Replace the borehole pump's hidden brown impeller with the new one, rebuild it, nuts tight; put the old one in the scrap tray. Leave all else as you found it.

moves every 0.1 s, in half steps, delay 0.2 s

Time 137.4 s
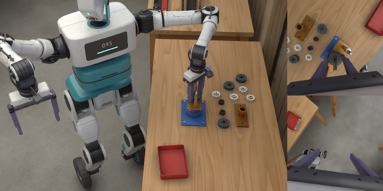C545 R397783495500600500411500455128e357736556 L551845591500600500424500436055e572781663

L498406499e497466492
L502402501e496470488
L507408505e496472490
L523432522e497480514
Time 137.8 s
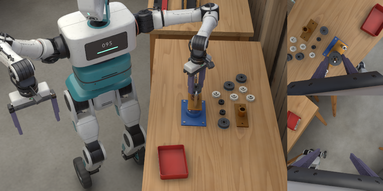C545 R397783495500600500411500455128e357737556 L551830591500600499424500435055e571776662

L541458544
L559488562
L570508573
L573522576
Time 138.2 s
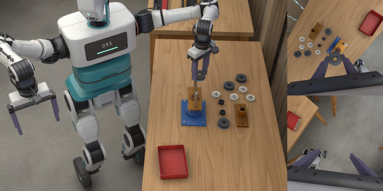C545 R396783495500600500411500455128e357737556 L556815596500600500423500436055e571772665

L572528574
L570534573
L570538573
L568540572
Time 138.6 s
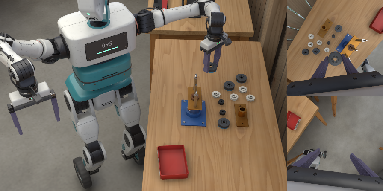C545 R397783495500600500411500455128e357737556 L572818612500600499423500436055e569779682

L569542570
L567544570
L567546570
L567546570
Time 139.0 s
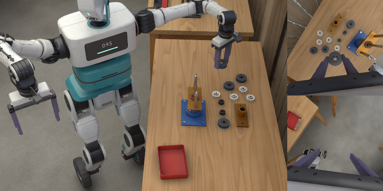C545 R397783495500600500411500455128e357737556 L587827628500600500423499436055e565785695

L565548569e480514529
L566550567e485514522
L566550567
L564554566
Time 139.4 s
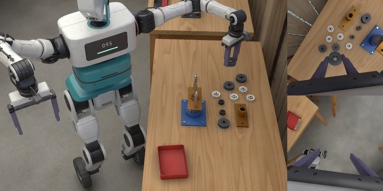C545 R397783495500600500411500455128e357737556 L601838643499600500424499436055e560788703

L562556566
L561556563
L559560562
L553562556
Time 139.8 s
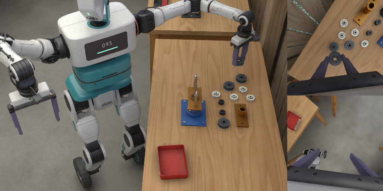C545 R397783495500600500411500455128e357736556 L616850658499600500423499436055e559789706

L547562544
L528558526
L510550508
L502536501
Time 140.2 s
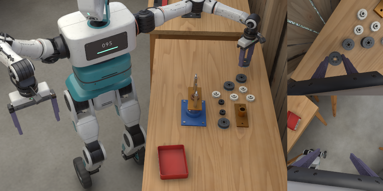C545 R397783495500600500411500455128e357736556 L627863670499600500424499436055e560788703

L501524498500500500517
L499512497500500500500
hold
hold
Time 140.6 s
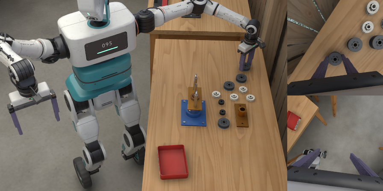C545 R397783495500600500411500455128e357736556 L629872672500600500424500435055e562788701

hold
hold
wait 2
L500478500500500500486
L499456497e493508508
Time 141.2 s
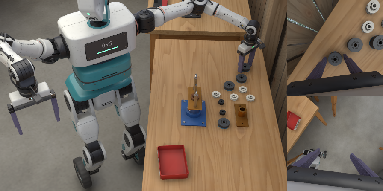C545 R397783495500600500411500455128e357736556 L629872672500600500424500436072e562788701

L485438483
L468430466
L452430453
L442436440
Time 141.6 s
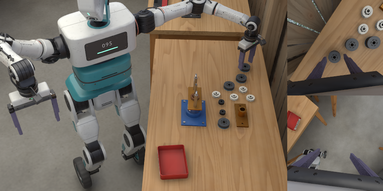C545 R397783495500600500411500455128e357737556 L628864670500600500424500436072e560789703

L436440434
L435446431
L433450430
L430452427
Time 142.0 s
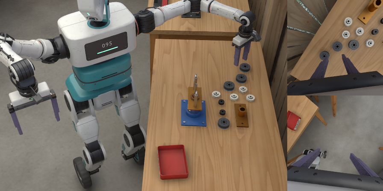C545 R397783495500600500411500455128e357737556 L616849658501600500424501436058e558789706

L430454427
L430456427
L430458427
L430458427
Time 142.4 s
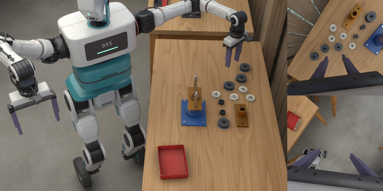C545 R397783495500600500411500455128e357737556 L601838642501600500424501436058e560787703

L429460424
L429464424
L429466424
L427468424e518472438
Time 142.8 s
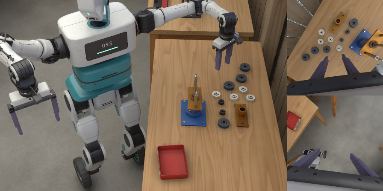C545 R397783495500600500411500455128e357737556 L585829626501600500424501436058e565785694

L427470424e517464431
L427472424
L425482423
L427492424
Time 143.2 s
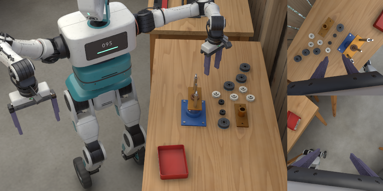C545 R397783495500600500411500455128e357736556 L569821609501600500424501436058e570779680

L441510438
L458530455
L478554479
L496574494
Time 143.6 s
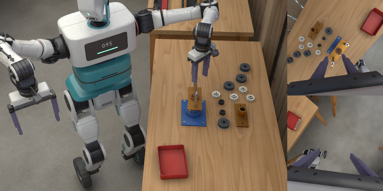C545 R396783495500600500411500455128e357737556 L554820594501600501424501436058e571773663

L502584501
L500584500
L500566500
L500544500e500506504
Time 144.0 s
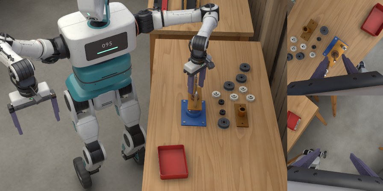C545 R397783495500600500411500455128e357737556 L551835591500600501424501436058e572778662

L500522500
L500506500
hold
L500500500500500500478
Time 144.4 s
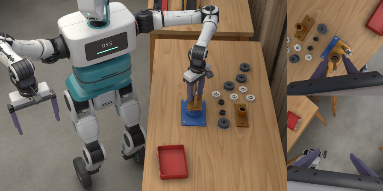C545 R397783495500600500411500455128e357737556 L551845591500600500424500436058e572780663

hold
hold
hold
hold
hold
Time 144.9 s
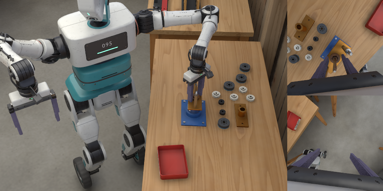C545 R397783495500600500411500455128e357737556 L551846591500600500424500436043e572780663

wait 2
L500478500
L500454500
L500426500
L500408500500500500500
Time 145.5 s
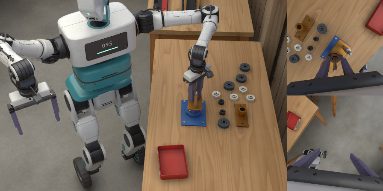C545 R397783495500600500411500455128e357737556 L551844591500600500424500436040e572780663

L501404498
L498412495
L487436473
L478462448e490466444
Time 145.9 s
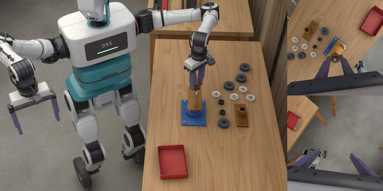C545 R397783495500600500411500455128e357737556 L551825591500600500424500436040e571775661

L469488425e485472425
L462508412
L460524407
L460530407
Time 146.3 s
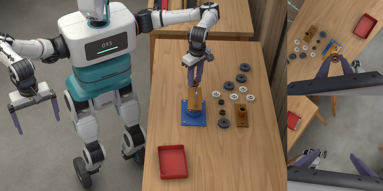C545 R397783495500600500411500455128e357737556 L547816581500600501423500436040e569768649

L461538409
L461542409
L462546412
L463550414
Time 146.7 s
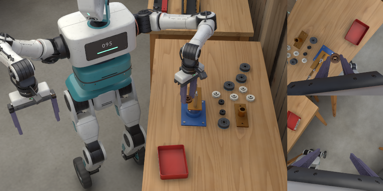C545 R397783495500600500411500455128e357737556 L538822560500600501424501436040e562768629

L465556415
L468560418
L468566423
L471570426
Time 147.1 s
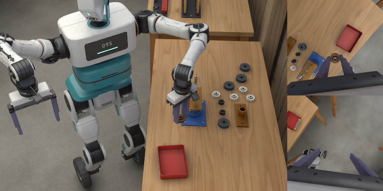C545 R397783495500600500411500455128e357737556 L530833541500600501424501436040e552772612

L474578436
L478582446
L488570465
L496552483
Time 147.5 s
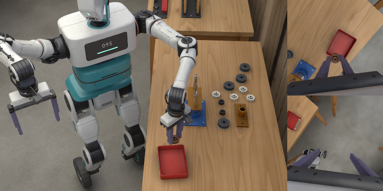C545 R397783495500600500411500455128e357737556 L523848526500600501424501435040e538780598

L500530494
hold
hold
hold
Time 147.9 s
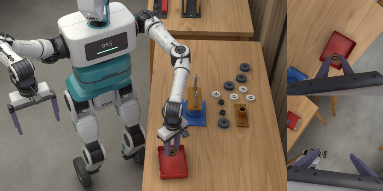C545 R397783495500600500411500455128e357737556 L521859521500600500424500436040e532786594

L502518501
L502536501
L500546500
L500546500
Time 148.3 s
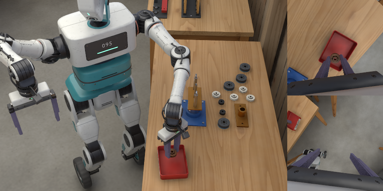C545 R396783495500600500411500455128e357737556 L521862521500600500424500435040e532787595

L500536500
L500524500500500500518
hold
L500504500
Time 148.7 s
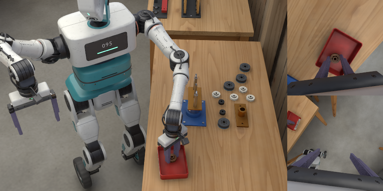C545 R397783495500600500411500455128e357737556 L521871521500600500424500436040e531792594

hold
hold
hold
L500478500
L499454502
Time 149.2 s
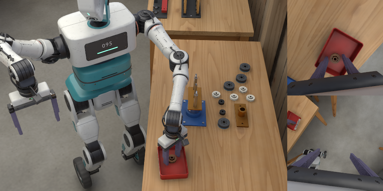C545 R397783495500600500411500455128e357737556 L521872521500600500424500436058e531793594

L506428507
L517414517
L533418537
L548434558
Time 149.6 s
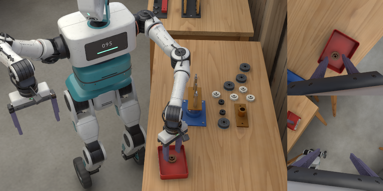C545 R396783495500600500411500455128e357737556 L521863521500600500423500436058e533788595

L561452569
L565464575e571472571
L566474578
L568482579
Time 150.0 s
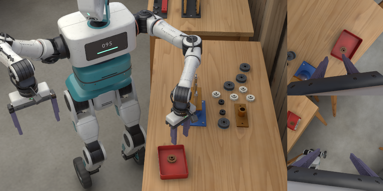C545 R397783495500600500411500455128e357737556 L531848532500600500424500436058e548780606

L570490579
L570492579
L569496581
L569500581
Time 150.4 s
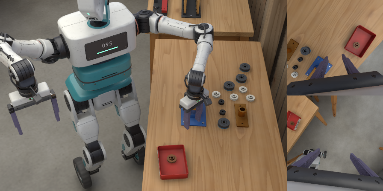C545 R397783495500600500411500455128e357737556 L546843550500600500424500436058e561777624

L568504579
L568504579
L570508579
L570510579
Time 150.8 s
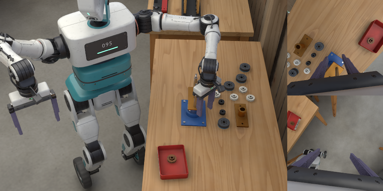C545 R397783495500600500411500455128e357737556 L561843567500600500423500436058e569778642

L568514579
L568516579
L568518579
L568522579
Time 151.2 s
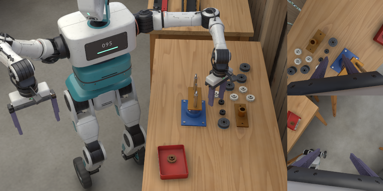C545 R397783495500600500411500455128e357737556 L577845585500600500423500436058e572781660

L568526579
L567530576
L564538573
L558544566
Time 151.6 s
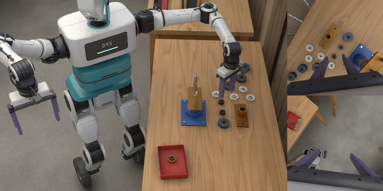C545 R397783495500600500411500455128e357737556 L591850602500600500423500436058e571784675

L542544547
L522538526
L508522512
L503508503
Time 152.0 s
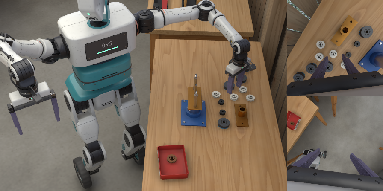C545 R397783496500600500411500455128e357737556 L604859616500600500424500436058e569786682

hold
hold
hold
hold
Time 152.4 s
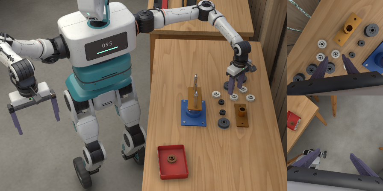C545 R397783495500600500411500455128e357737556 L605862618500600500424500436058e569786683

L500510496
L500524494
L500536496
L500540496
L501536498e503498493
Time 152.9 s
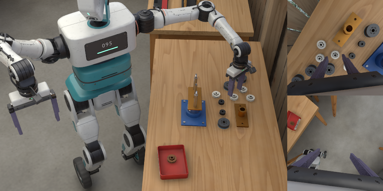C545 R397783495500600500411500455128e357737556 L605864617500600500423500436058e569787682

L501526498
L501512498
hold
hold
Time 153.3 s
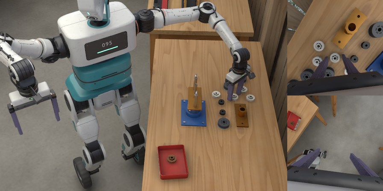C545 R397783495500600500411500455128e357736556 L605872616500600500424500436058e570787680

L499500502500500500478
hold
hold
hold
hold
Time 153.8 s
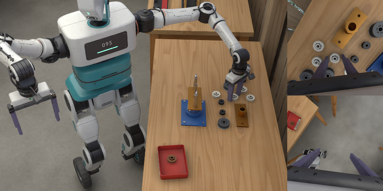C545 R397783495500600500411500455128e357736556 L605872616500600500424500436044e570787680

hold
L500478500500500500494
L497454497500502500500
L480428490500506500500
L462414481500510500500
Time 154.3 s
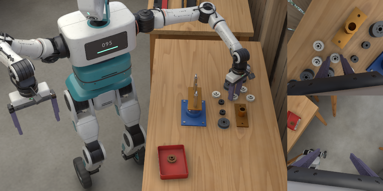C545 R397783495500600500411500455128e357736556 L605871616500600500424500436041e570787681

L448412475500510500500
L438416471502510501500
L433422467502512501500
L428426465499512502500
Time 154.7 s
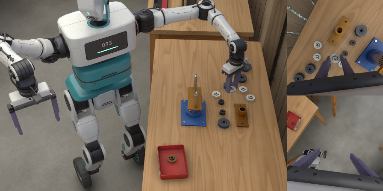C545 R397783495500600500411500455128e357736556 L597853613501600500420500440041e569784683

L426428464499510502500
L424432463501510503500e504476467
L422436463501510503500
L420436462500510500500
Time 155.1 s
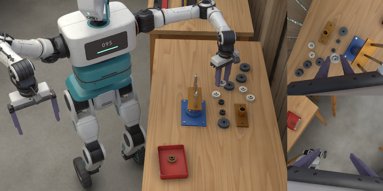C545 R397783495500600500411500455128e357736556 L582836605501600499415500447041e570782679

L417442460500512500500
L419448461501512503500
L428468465501508503500
L441488470499506502500
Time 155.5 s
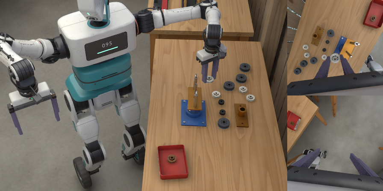C545 R397783495500600500411500455128e357736556 L564822597501600500411501454041e571776669

L464514482
L488532493500502500500e501504498
L500536500500502500500e501504509
L502528501
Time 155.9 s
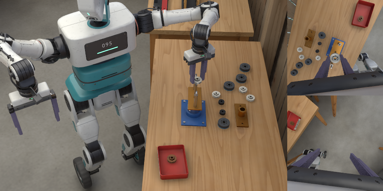C545 R396783495500600500411500455128e357736556 L552819591500600500409500459041e571773660

L500516500
hold
hold
hold
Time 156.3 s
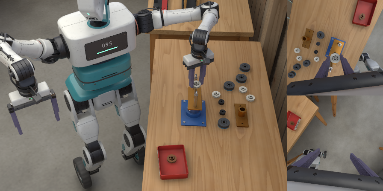C545 R396783496500600500411500455128e357737556 L551825591500600500408500460041e571774661

L501520498
L501540498
L501554498
L501560498
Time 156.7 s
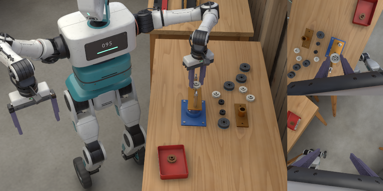C545 R396783496500600500411500455128e357737556 L551827591500600500408500460041e571775661

L501558498
L501552498
L500538500
L500524500500500500517
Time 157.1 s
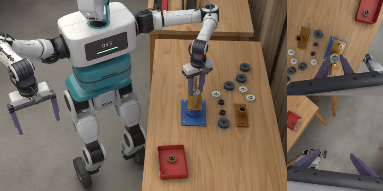C545 R397783495500600500411500455128e357737556 L551839591500600500408500460041e572779663

L500512500
hold
hold
hold
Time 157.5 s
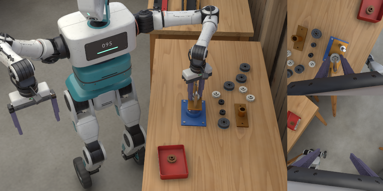C545 R397783495500600500411500455128e357737556 L551845591500600500408500460041e572781663

hold
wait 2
L500478500
L500452500
L501422498
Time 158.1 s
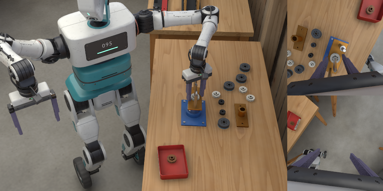C545 R397783495500600500411500455128e357737556 L551845591500600500408500460058e572781663

L500404500500500500514
L501408503e496466494
L509426510500498500500
L531450531500496500500
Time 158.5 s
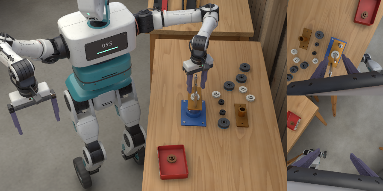C545 R397783495500600500411500455128e357737556 L552830591500600500408500460058e572777662

L553472556500494500500
L569490570502494501500
L575504577502494501500
L574514579500492500500
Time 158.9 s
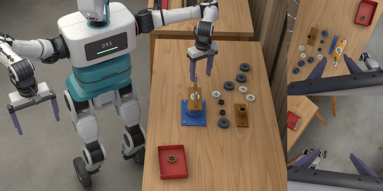C545 R396783495500600500411500455128e357737556 L558818597500600499410500457072e571774668

L574518579501492498500
L575522577501492498500
L575526577501492498500
L575528577503494499500
